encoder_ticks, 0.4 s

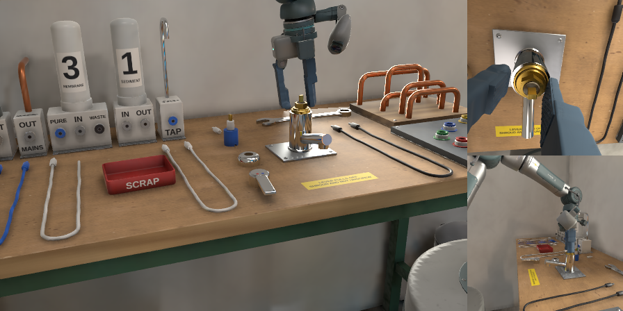R joints -19 21 96 -8 67 -152, 533 143 118, -2 -14 -99, -9 -99 14, 41. Torso joints 69. Camera -399 479 360, 92 -16 -35, -19 -98 -3
1827,2289,3136,1957,2811,318,41,69

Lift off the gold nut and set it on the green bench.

1841,2297,3123,2014,2850,792,41,69
